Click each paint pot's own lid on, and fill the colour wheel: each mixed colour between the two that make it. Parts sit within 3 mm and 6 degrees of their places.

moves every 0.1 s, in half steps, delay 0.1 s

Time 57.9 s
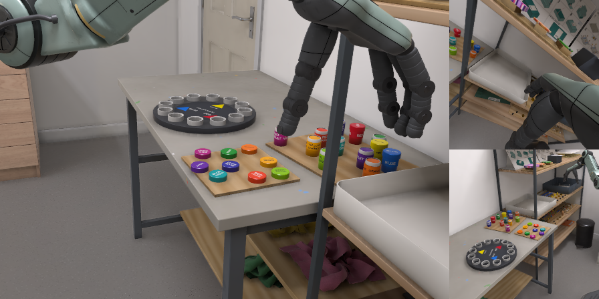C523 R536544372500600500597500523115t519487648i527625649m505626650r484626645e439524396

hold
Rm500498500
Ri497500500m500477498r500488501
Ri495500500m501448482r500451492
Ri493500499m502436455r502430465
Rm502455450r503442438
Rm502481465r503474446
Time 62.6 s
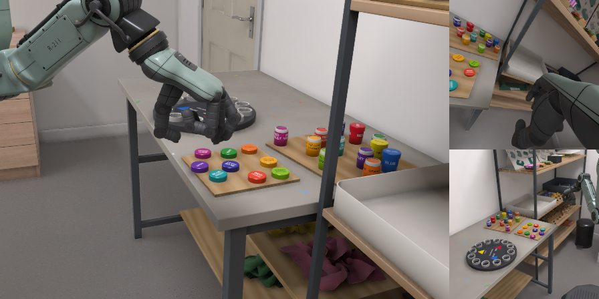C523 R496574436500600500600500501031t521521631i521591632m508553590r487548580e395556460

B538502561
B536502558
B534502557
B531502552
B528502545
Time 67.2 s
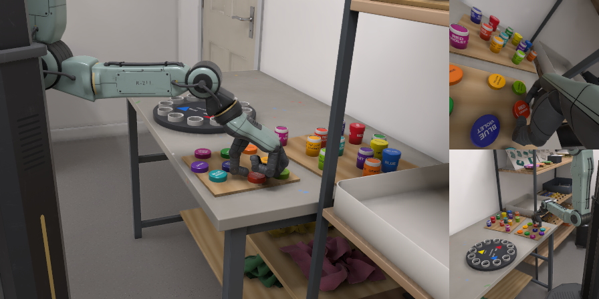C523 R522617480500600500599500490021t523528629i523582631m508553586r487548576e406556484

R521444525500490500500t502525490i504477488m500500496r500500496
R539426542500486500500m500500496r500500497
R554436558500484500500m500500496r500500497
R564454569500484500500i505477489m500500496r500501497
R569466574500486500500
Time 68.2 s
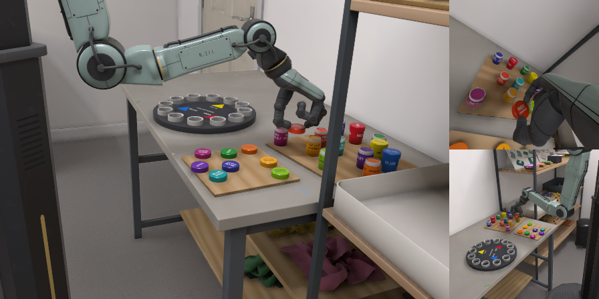C523 R554597517499600499598501518021t521528630i527582631m508554576r487551568e441554488

R572498579502484499500
R572504577502486499500
R570512576502486499500t504525489r500501499
R552514558500488498500
R523508524
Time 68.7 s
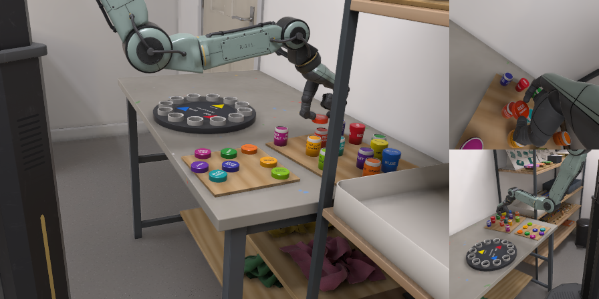C523 R570599536499600499595501530021t522528630i527582631m508554576r487552567e461546497

R503502503
R497500497502500499500
hold
Rt505525488
hold
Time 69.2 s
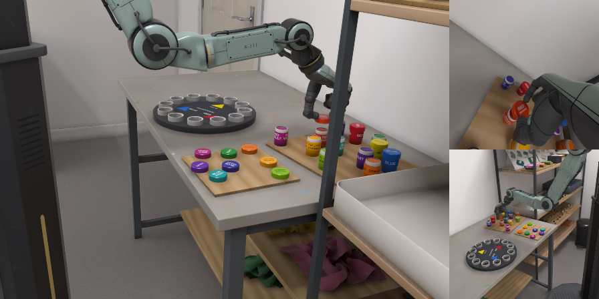C523 R571599536500600500595500531021t522528630i527582631m508554576r487552567e462546497

hold
R500500498
hold
hold
hold
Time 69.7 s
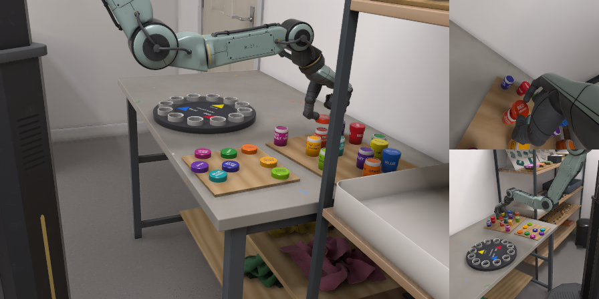C523 R571600536500600500595500531021t524528630i527582632m508554576r487552567e462546497

R500522500
R498542500
R496540499
R498526500
R498524500
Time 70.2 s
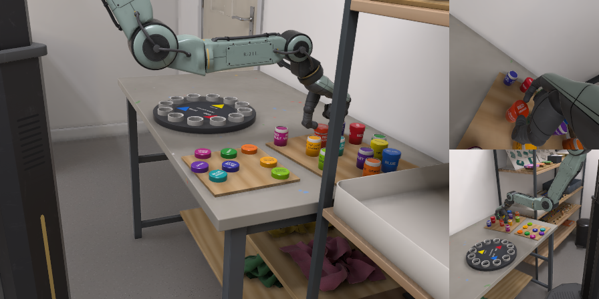C523 R571607536500600500595500531021t524528630i527583632m508554576r487552567e461546497

R496528499
R494538499t504524490
R494546499t501524490
R494546499
R494538499
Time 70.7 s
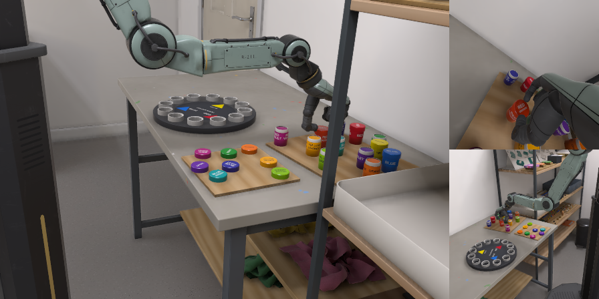C523 R571608536502600501595498531021t524529628i527584630m508554576r487552567e462545497

R496506499
R498474500
R502470500
R500478500
hold
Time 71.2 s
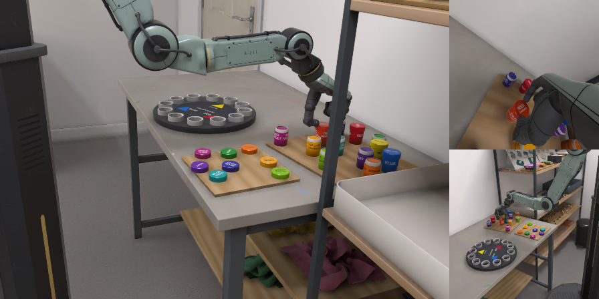C523 R571604536500600500595500531021t522529629i527583632m508554576r487552567e461546497

hold
hold
R467494527500494500500
R427486555500488500500
R409484565500486500500
